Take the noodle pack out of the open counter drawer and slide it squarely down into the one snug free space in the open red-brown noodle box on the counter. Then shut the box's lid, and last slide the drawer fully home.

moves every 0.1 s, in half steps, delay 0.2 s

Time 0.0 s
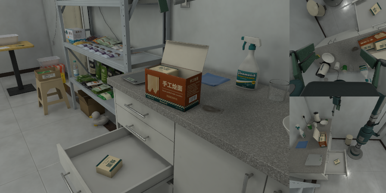C523 R519505422521597488478517596164e397404312

hold
R500504500
R500514500e500514500
R500526500e500528500
R500536502e500538500
R500546500e502540502
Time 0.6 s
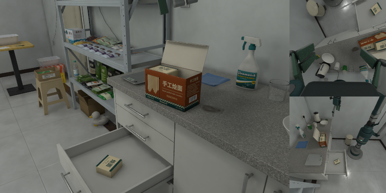C523 R519509422521597488478517596164e397407312

R500550500e502540502
R500544500e502540500
R500540500e500540500
R500540500e500540500
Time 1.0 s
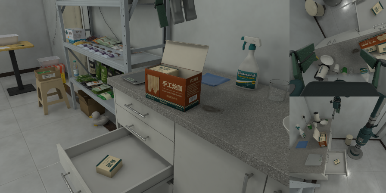C523 R519519422521597488478517596164e398416312

R500540500e500540500
R500540500e500540500
R500538500e500540500
R500540500e500540500
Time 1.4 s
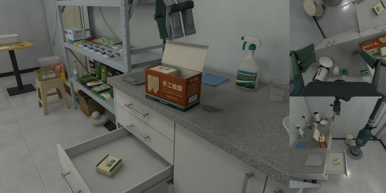C523 R519528422521597488478517596164e398425312

R500538500e500540500
R500538500e500540500
R500538500e500540500
R500536500e500540500
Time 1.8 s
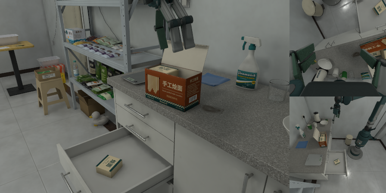C523 R519537422521597488478517596164e398434312

R500528500e498540498
R500516500e498526498
hold
R500500500
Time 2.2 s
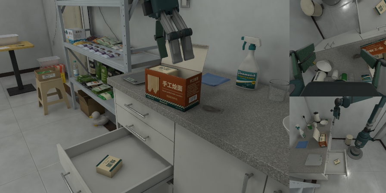C523 R519543422521597488478517596164e397442312

hold
hold
R490526515504500499474
R479552529509500497500
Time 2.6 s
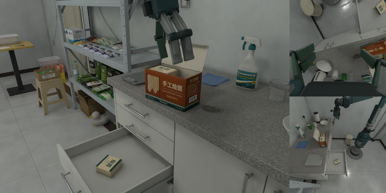C523 R519543422521597488478517596164e397442312

R474566539517500492500
R472568540528502490500
R470568540536502489500
R472566538540502492500
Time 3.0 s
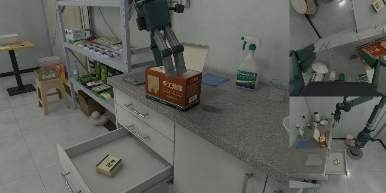C523 R514556429526596499479507598146e395442310

R472562536539504494500
R474560537539504494500
R474560537539504496500
R474562537539504498500
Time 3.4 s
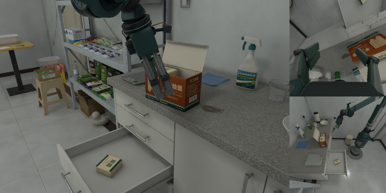C523 R508571438533591524482481597138e391441304

R470570540534506501500
R465578543529506506500
R464582549521508509500
R463584547512510512500
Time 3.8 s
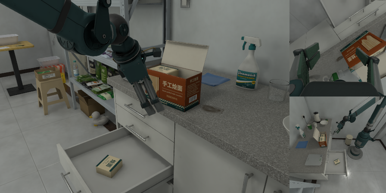C523 R501587447535582545487457589138e393441307

R462586549506510513500
R462586549506508515500
R464586549506508515500
R465584547506510517500
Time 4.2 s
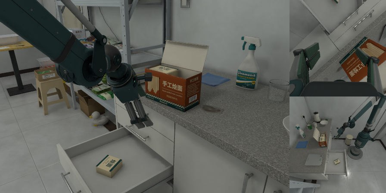C523 R493606458533581549497449586138e404443324

R462586549504510517500
R465584547504510515500
R464584549504508515500
R465584547504508517500
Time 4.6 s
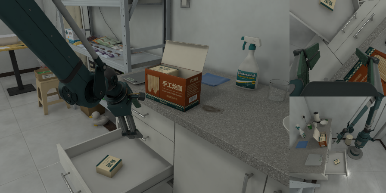C523 R485625469530581551510444582138e414448345

R465586547501508522500
R467582546496506530500
R470570540491502535500
R473560534488500539500
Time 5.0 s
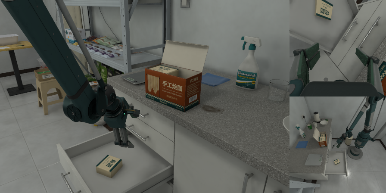C523 R477645480521583551524445580138e423457367

R475556531488500539500
R477556531488500539500
R475554529488500539500
R475554529486500538500
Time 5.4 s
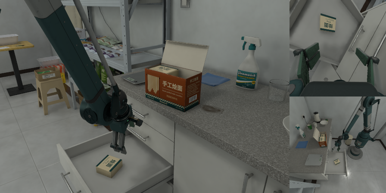C523 R471658487498590544538460583138e432467379

R474556528486498536500
R473558530484498536500
R471560530484496536500
R467564529484496536500
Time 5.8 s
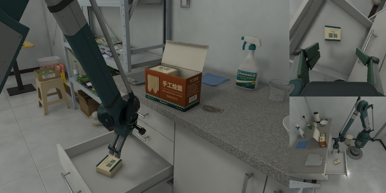C523 R464671493475590535547480586138e442480393

R463572529487496530500
R463576529491496523500
R468562522496496514500
R478540515
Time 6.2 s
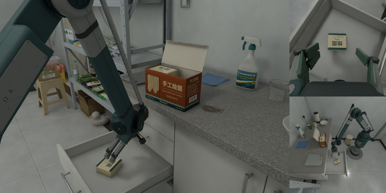C523 R456687500455586526548498588138e450498408

R489520508
R495508503
hold
R500500500
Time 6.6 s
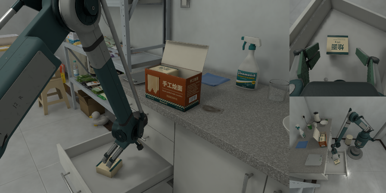C523 R453693502453585525547500588138e450504413

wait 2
R491518505498500500500
R480538511
R471552516
R469554516
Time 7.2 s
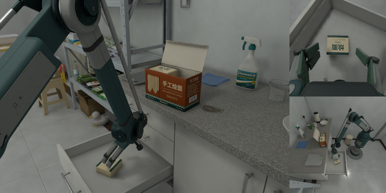C523 R451696502453585525547500588138e450507416

R471552516
R476544513
R482532509
R487522508
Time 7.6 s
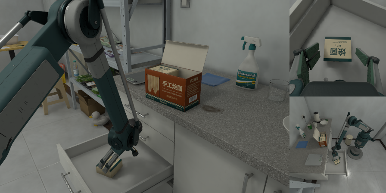C523 R445708506453585525547500588138e449516423

R493510503
hold
R500500500500500500460
R500500500500500500460
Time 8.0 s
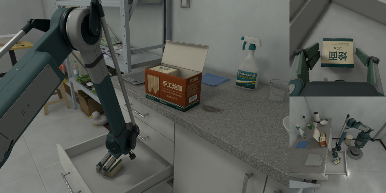C523 R442712507453585524547500588138e448519425

R500500500500500500460
hold
hold
R500500500500500500460
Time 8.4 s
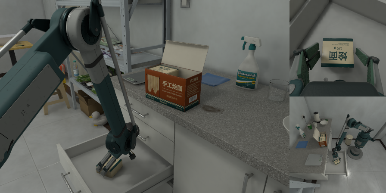C523 R442712507453585524547500588124e448519425

R500500500500500500490
R500500500500500500490
R500502500500500500490
R500502500500500500490
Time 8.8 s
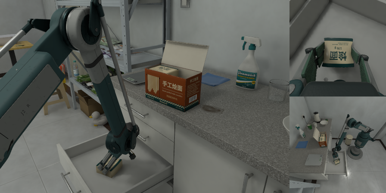C523 R442712507453585524547500588097e448519424

R500502500500500500490
R500500502500500500490
R500500502500500500490
hold
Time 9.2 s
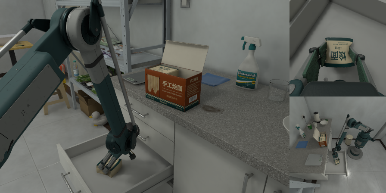C523 R442712507453585524547501588078e448519424

R500502500
hold
hold
hold
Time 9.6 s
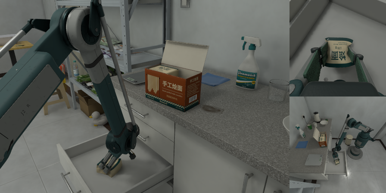C523 R442712507453585524547501588076e448519425

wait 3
R500498500
R500482500502500498500
R498462502
R498436500
R500416500
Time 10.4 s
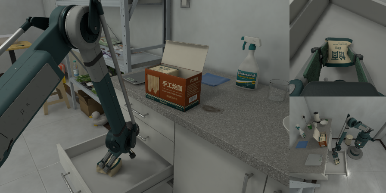C523 R442708507453585525547500588075e447515423

R500400498502504500500
R500396500502506500500
R500392500502510500500
R500394500502518502500
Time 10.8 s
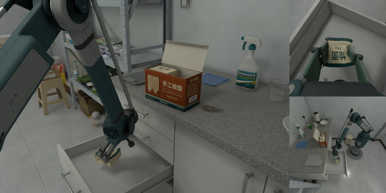C523 R442687507455585525548500587075e442498412

R498392500502526502500
R500394500502530502500
R503394494504534501500
R510396489504536501500
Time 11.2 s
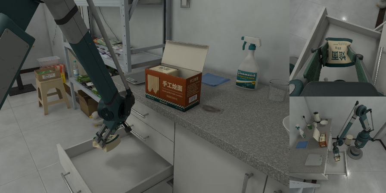C523 R442663507459586532563501578075e434480397

R515396482504536501500
R520398477504536501500
R523400471504536501500
R527402468504536501500
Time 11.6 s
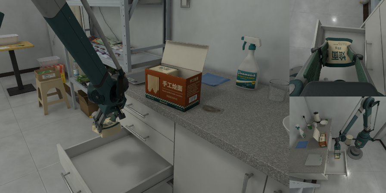C523 R445640503470586542581500558075e425463377

R527404466504536501500
R528404464502536500500
R529404466502536500500
R529404466504536501500
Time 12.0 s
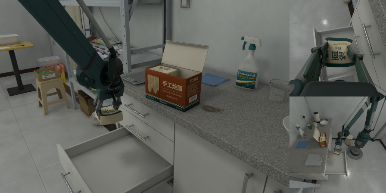C523 R451618496482585549594500535075e415451354

R527404466504536499500
R529404466502536498500
R533404469502538498500
R539406469504538499500
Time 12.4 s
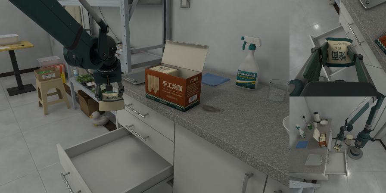C523 R458596488496585552600500508075e404444331

R545408470504536499500
R554412476502536498500
R563416481502536498500
R573422485502536498500
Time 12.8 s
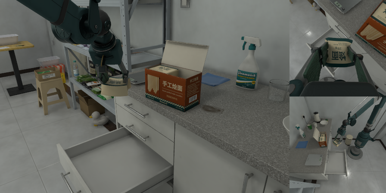C523 R468576481510585551598500481075e396442315

R584432490503536496500
R591442498503536496500
R597454502503538496500
R602464507501538496500
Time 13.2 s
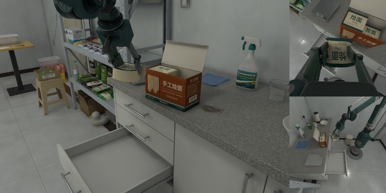C523 R485560479523585547590501456075e395442311

R607472514501534496500
R608482518501530496500
R608492522501524496500
R606498524501518496500
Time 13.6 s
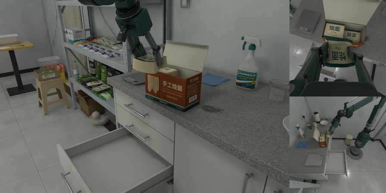C523 R508554482533585540576501435075e401442321

R600502523503512496500
R592502522
R572502517
R549502513
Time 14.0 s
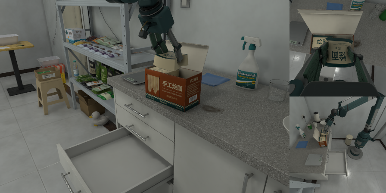C523 R530554487537585537570501429075e411445333

R525502508501502496500
R512502504
hold
hold
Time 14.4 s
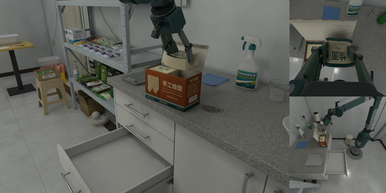C523 R536554489538585537569500428075e415446337

R500500502
hold
R502502502
R505512505
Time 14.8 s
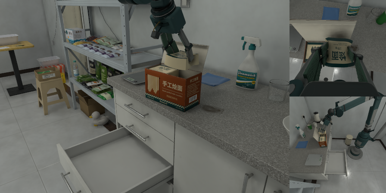C523 R536554489539584537569500428075e415446337

R511522510
R509530509500500502500
R505536505
R502538502
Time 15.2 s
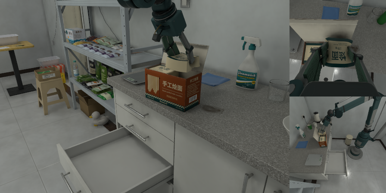C523 R538559490538585537569500428075e417447339

R500536500
R500536500
R500536500
R500536500
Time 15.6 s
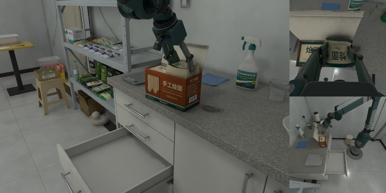C523 R538567491538584537569500428075e419448342

R500534498
R498532498
R498524500498500502506
R500514500
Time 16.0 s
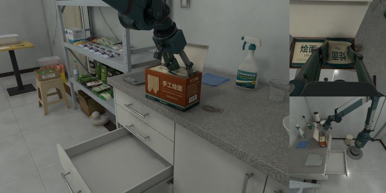C523 R538576490538584537569500428075e421449345

R500506500
R500502500
hold
hold
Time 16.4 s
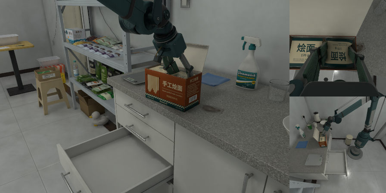C523 R538578490538585537569500428082e422450346

hold
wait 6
R493484493
R484464485
R473444476
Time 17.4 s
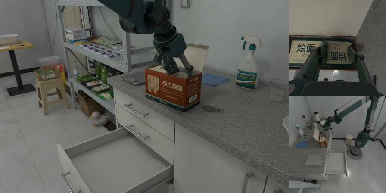C523 R538576490538585536569500428081e421449345

R472430474500500498490
R476416484500500498460
R489410504502500498460
R510412530502500498460
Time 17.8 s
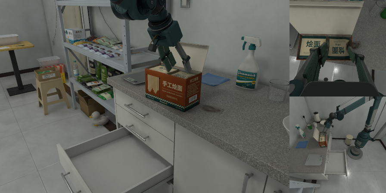C523 R532561485538585536569500428081e413446335

R523416548503500496460
R532422559503500496460
R532422559505500497474
R540438571505498495500
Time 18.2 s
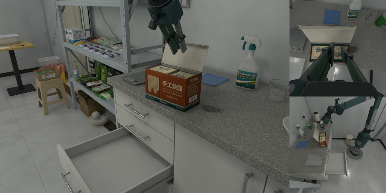C523 R536542494539585537569500428011e415446338

R545454579505498495500
R552478587507500495500
R552496587
R545524576505500495500
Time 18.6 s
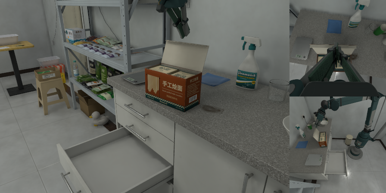C523 R545531510539584538569500428000e423451350

R534546558505500495500
R519552533
R510544514
R504524503
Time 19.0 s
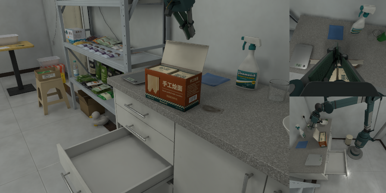C523 R552538523541583539569500428000e429456360

hold
hold
hold
R486500488
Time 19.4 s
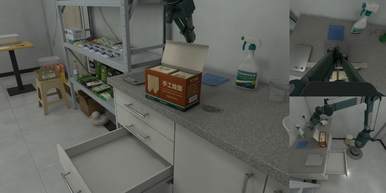C523 R553543523542582540569500428000e430457362

R472498474
R461496462
R456500457
R449500452
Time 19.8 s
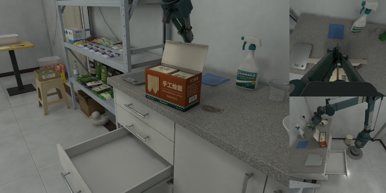C523 R548542518542582540569500428000e426454356

R445502449
R447514448
R449526450
R454538457
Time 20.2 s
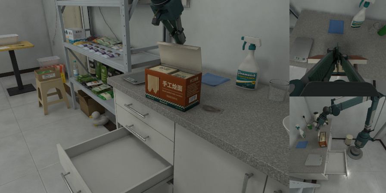C523 R536543507542581541569500428000e417448344

R457548461
R468556469
R475558476
R484552485
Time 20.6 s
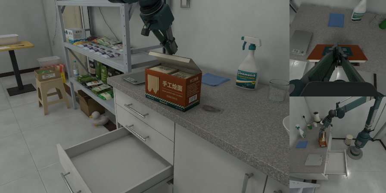C523 R527554498543581541569500428000e412446337

R491544493
R497534495
R498524498
hold
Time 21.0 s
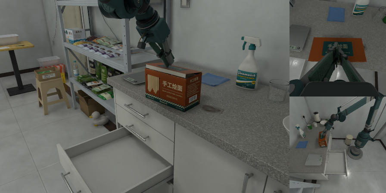C523 R524564496542581541569500428000e412446338

R500504500
hold
hold
R490480500
